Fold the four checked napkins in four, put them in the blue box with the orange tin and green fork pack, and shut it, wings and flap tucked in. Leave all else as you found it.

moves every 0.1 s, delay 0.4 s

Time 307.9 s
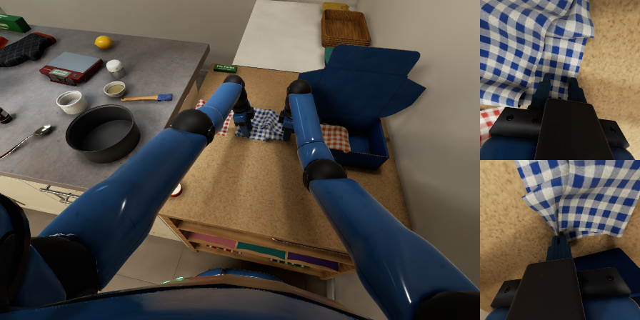C556 R551667395500600500532500595002e554610315 L512670405525597494478500402034e475589335 E507556

hold
hold
Le499492502
hold
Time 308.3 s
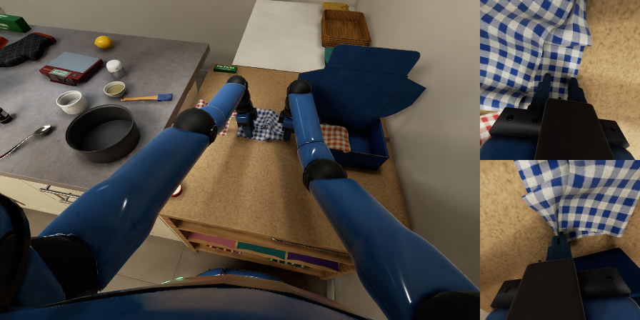C556 R551667395500600500532500595002e554610315 L514670404525597494478500402034e476588335 E507556

hold
L500500501e499507497
Le499513497
Le498517496
Le498518495
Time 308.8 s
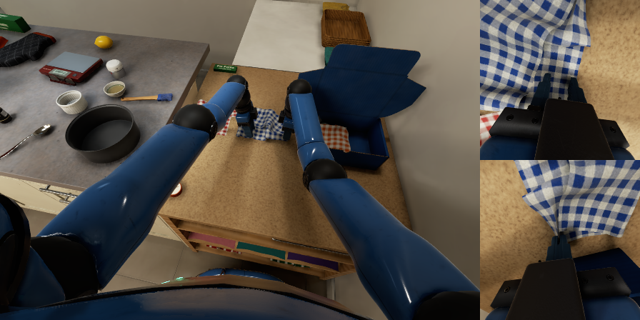C556 R550667395500600500532500595002e554610315 L514670404525597494478500402034e476586336 E507556

Le498517496
Le499514497
Le499512497
Le499512498
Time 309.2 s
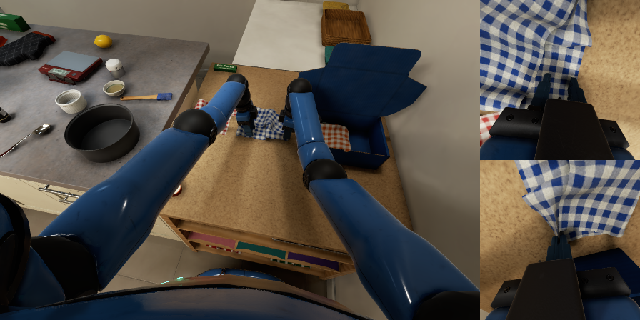C556 R551666395500600500532500595002e554611315 L514669404525597494478500402034e476591334 E507556

hold
Re500506500 Le499511498
Le499513498
Le499512498
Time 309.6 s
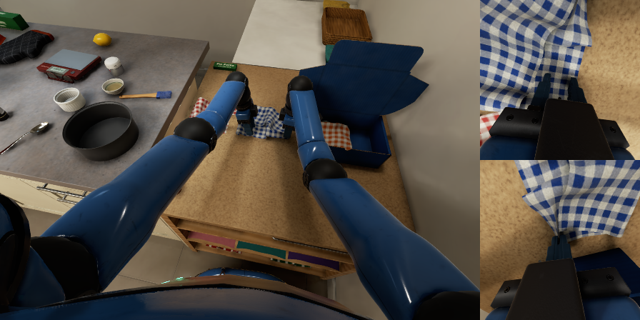C556 R551663395500600500532500595002e554611315 L514666404525597494478500402034e475595333 E507556

hold
Re500506500 Le499509499
hold
Re500508500 Le499510499
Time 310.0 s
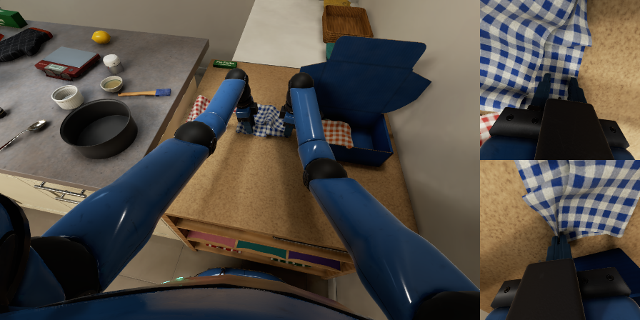C556 R551660395500600500532500595002e554610315 L514663404525597494478500402034e475597332 E507556

hold
Re500506501 Le499509499
hold
Re500505500 Le500507500
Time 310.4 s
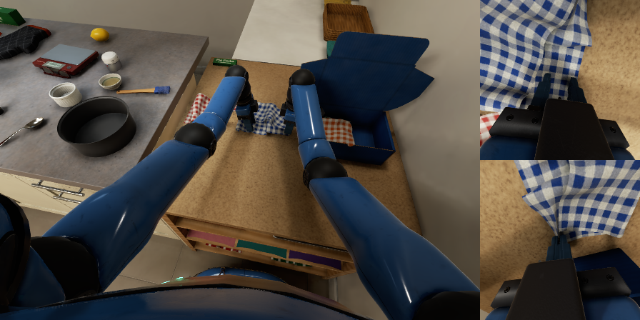C556 R551657395500600500532500595002e554610316 L514661404525597494478500402034e475597332 E507556

hold
Re500505500 Le500506500
hold
hold
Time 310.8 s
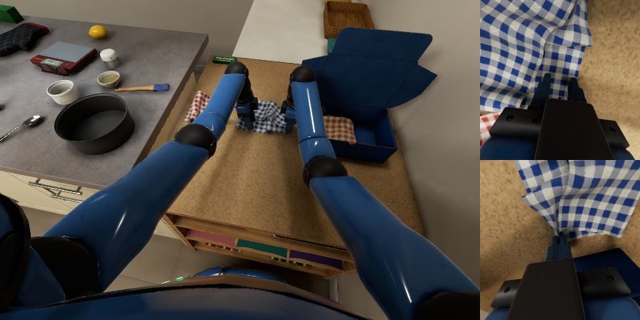C556 R551655395500600500532500595002e554609316 L514658404525597494478500402034e475598332 E507556

hold
hold
hold
hold
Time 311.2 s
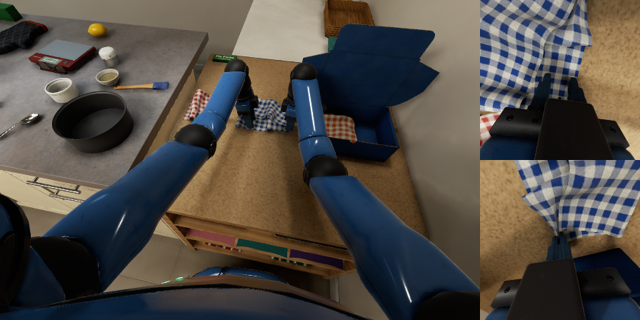C556 R551653395500600500532500595002e554608316 L514656404525597494478500402034e475597332 E507556

L500501500
L500502500
hold
hold
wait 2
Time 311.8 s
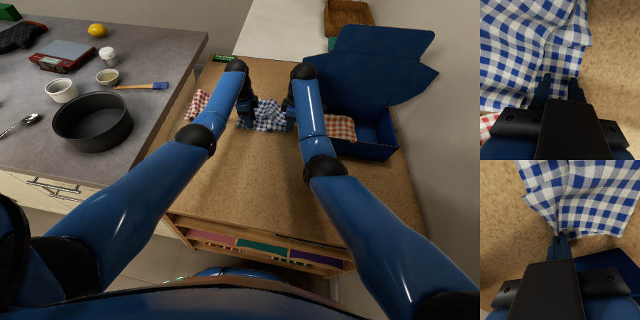C556 R551653395500600500532500595002e554608316 L514656405525597494478500402034e475597332 E507556

L502503499
L505502497
L508502496
L509501496
L509501496
L509500496
L509500496
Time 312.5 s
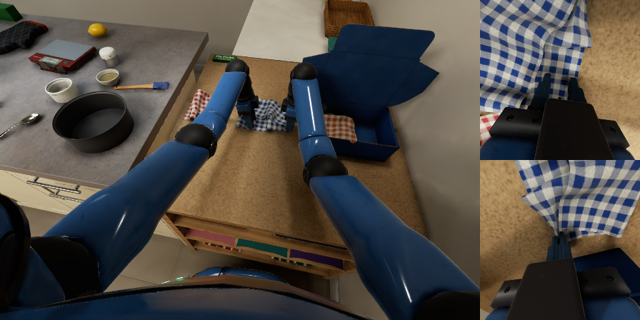C556 R551653395500600500532500595002e554608316 L515656404525597494478500402034e476597331 E507556

L508499496
L508499496
L508500496
L508500496
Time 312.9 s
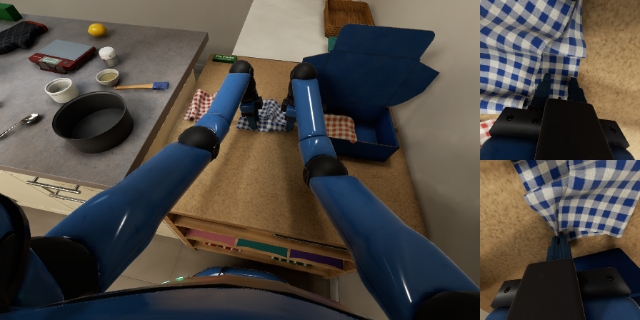C556 R551653395500600500532500595002e554608316 L519656402525597494478500402034e478598330 E507556

L509501496
L509501496
L508500496
L508500496
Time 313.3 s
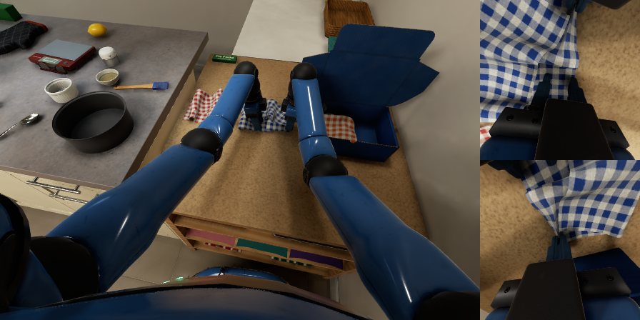C556 R550653395500600500532500595002e554608316 L522656401525597494478500402034e479599329 E507556

L508500496
L506500497
L503500498
hold
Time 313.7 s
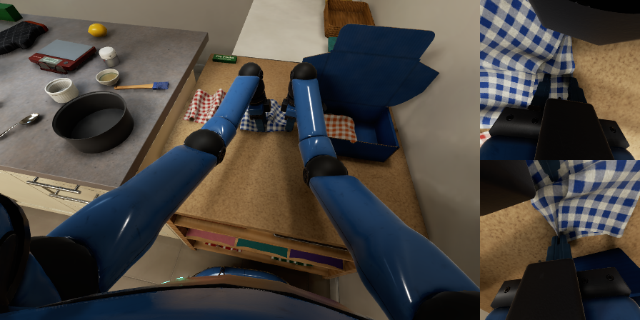C556 R551653395500600500532500595002e554608316 L526656399525597494478500402034e481599328 E507556

hold
hold
L500496500
L499492500
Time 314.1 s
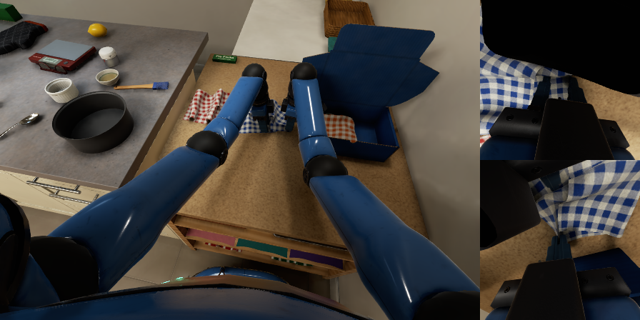C556 R551653395500600500532500595002e554608316 L528656398525597494478500402034e482599328 E507556

L497488500
L494486500500500500503
L488485500501499503500
L482486501502498507505
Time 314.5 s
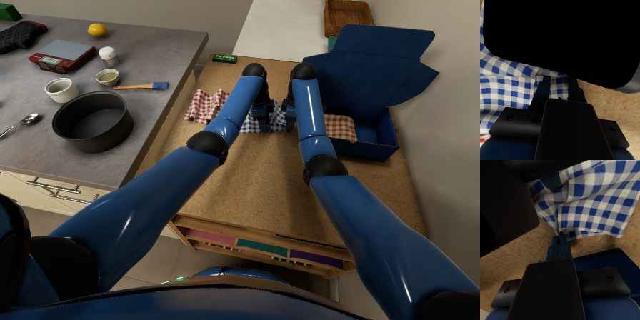C556 R550653395500600500532500595002e554608316 L528654398525597494478500402034e482599328 E507556

L477489502502497508500
L474492503501497508500
L474496503501497508500
L475499503501497508500
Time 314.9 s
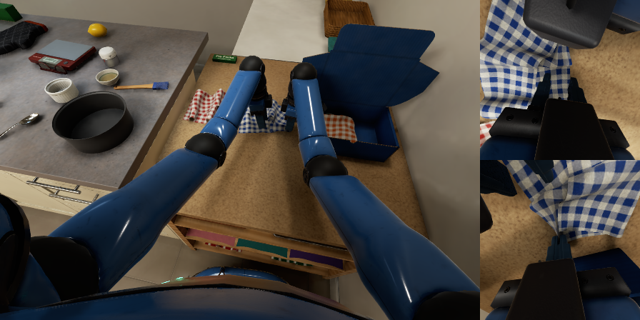C556 R551653395500600500532500595002e554608316 L523648398520598496480500402034e481601327 E507556

L477502502501497508500
L481502502501498507500
L486503501500498505500
L491503501500499503500
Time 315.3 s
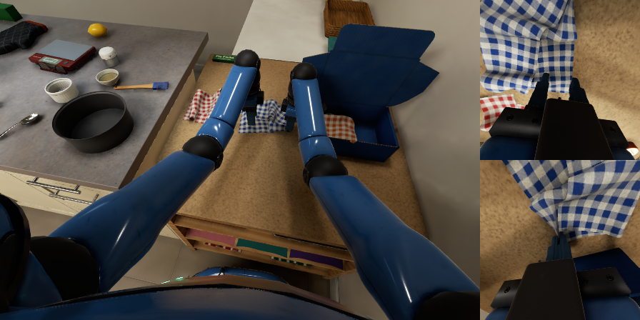C556 R551653395500600500532500595002e554608316 L511646400508600499484500401039e478603327 E507556

L495501501
hold
hold
hold
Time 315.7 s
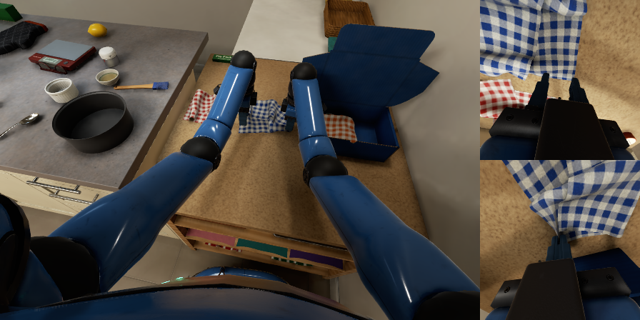C556 R551653395500600500532500595002e554608316 L505648401501600500487500401039e477604327 E507556

hold
hold
L501500499
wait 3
L500501499500499500500
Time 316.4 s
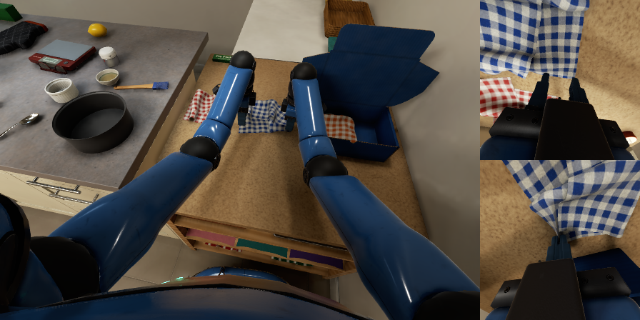C556 R551653395500600500532500595002e554608316 L505648401500600500487500401039e477604327 E507556

L500503499
L500505498501499500500
L499507497500498500500
L499509497500497500500
L499510497500497500500
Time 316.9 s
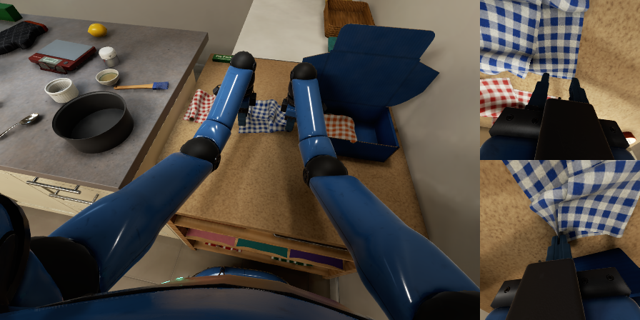C556 R551653395500600500532500595002e554608316 L505648400500600500488500401039e477604327 E507556

L499510497500497500500
L500509497500497500500
L500506498
L500503499
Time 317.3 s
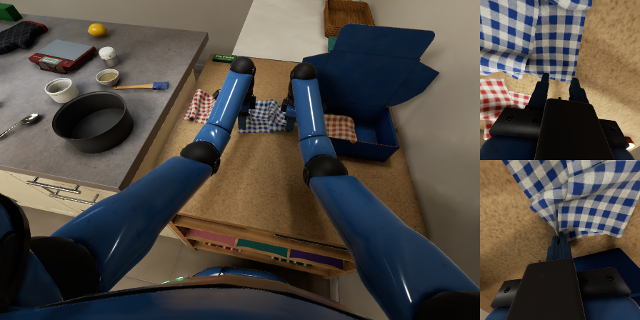C556 R551653395500600500532500595002e554608316 L504652399500600500492500400039e477607325 E507556

L500501499
hold
hold
L500500500
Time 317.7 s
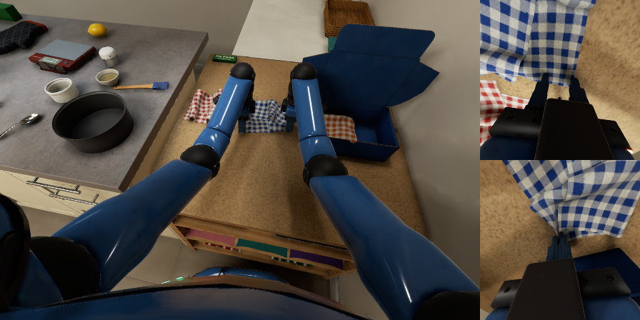C556 R551653395500600500532500595002e554608316 L504655398500600500494500400039e476609324 E507556

L500502500
L500503500
L500503499
L500502499
L500501500
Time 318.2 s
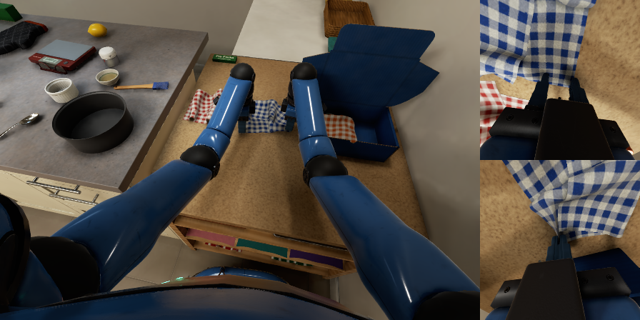C556 R551653395500600500532500595002e554608316 L504656398500600500494500400039e476609324 E507556

hold
L500501500
L500502500
hold
L499502500500499500496
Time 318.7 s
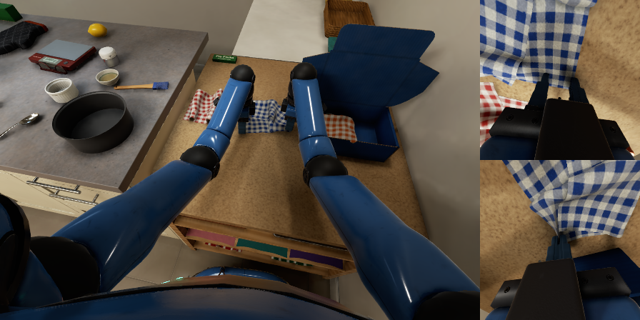C556 R551653395500600500532500595002e554608316 L504657398500600500494500400039e476609324 E507556

hold
L500503500500500500492
hold
L500502500500500500490
L500502500500500500496
L500503500500500500494
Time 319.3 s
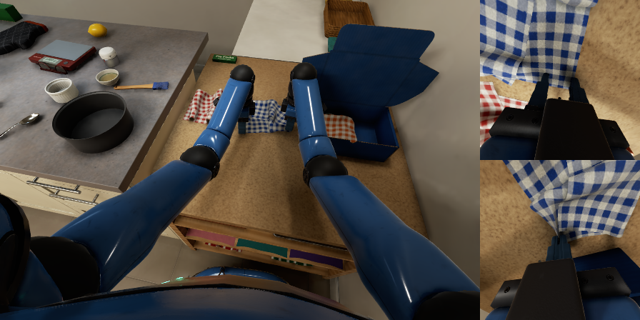C556 R550653395500600500532500595002e554608316 L504657398500600500495500400039e476609324 E507556

hold
L499503500500500500496
hold
L500502500500500500496
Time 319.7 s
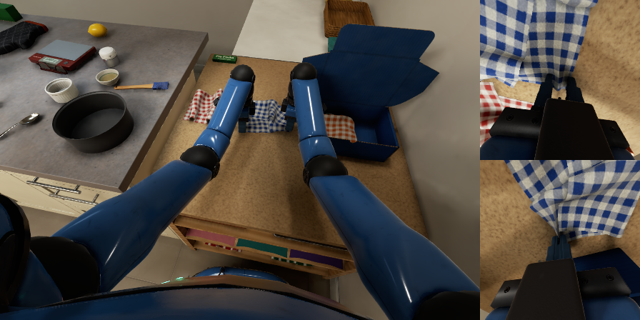C556 R551653395500600500532500595002e554608316 L504657398500600500495500400023e476609324 E507556

L500503500
L500503500500500500496
hold
L499503500500500500497
